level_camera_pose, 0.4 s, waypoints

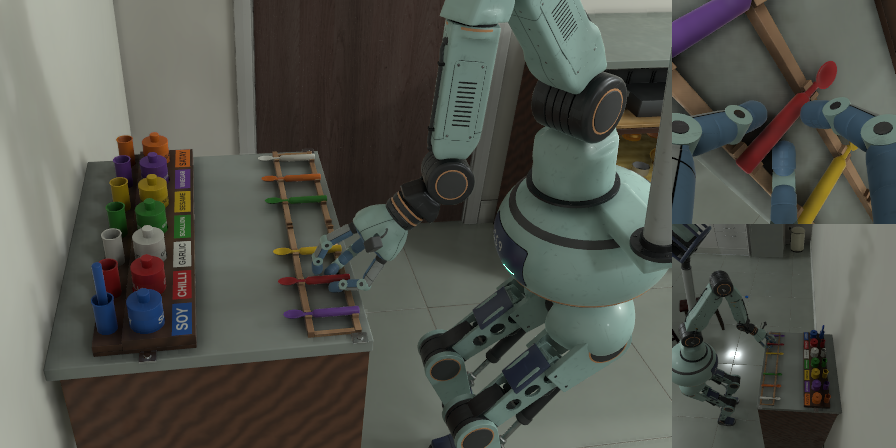R 19 750 933, -70 71 -12, -49 -35 80, 28, tips 0 -22 146, 19 11 146, -19 11 147. Base. Camera 776, 2 57 82, 100 -4 0
R505688483430571488451465580028t500500500i500500500m500500500 B500500500

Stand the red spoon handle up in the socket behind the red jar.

R505689483430571488451465580027t500502501i498499500m502498500
